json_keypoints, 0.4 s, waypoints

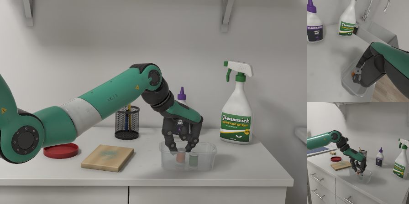R 542 -549 904, 18 -1 -98, 24 -97 5, 11, tips 22 36 152, 23 80 154, 9 56 78. Camera -689 -360 1355, 97 -8 -25, -7 -100 4
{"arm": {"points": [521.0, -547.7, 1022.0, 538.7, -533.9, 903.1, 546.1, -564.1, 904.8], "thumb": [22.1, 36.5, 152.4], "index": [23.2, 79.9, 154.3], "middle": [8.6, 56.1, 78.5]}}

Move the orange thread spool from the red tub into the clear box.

{"arm": {"points": [520.6, -547.4, 1019.6, 538.1, -532.6, 900.7, 546.1, -565.0, 902.5], "thumb": [22.1, 34.4, 152.7], "index": [23.1, 82.1, 154.7], "middle": [8.6, 56.2, 78.4]}}
